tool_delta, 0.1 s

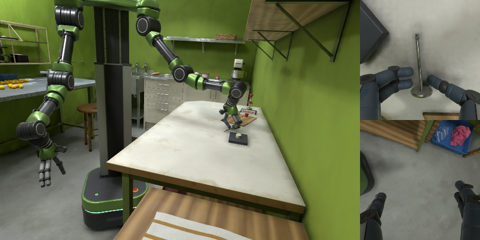R -525 551 785, 27 94 -22, 6 -24 -97, 126, tips 0 -75 146, 12 74 147, -12 74 147. L 328 380 1099, 18 98 -12, -47 19 86, 22, tips 0 20 130, 12 -19 131, -12 -19 130. Base. Camera 1236, 2 30 95, 100 -7 0

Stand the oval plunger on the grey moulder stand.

R500500500500500500500 L501501505496499500499t500500500i500501500m500500500 B500500500
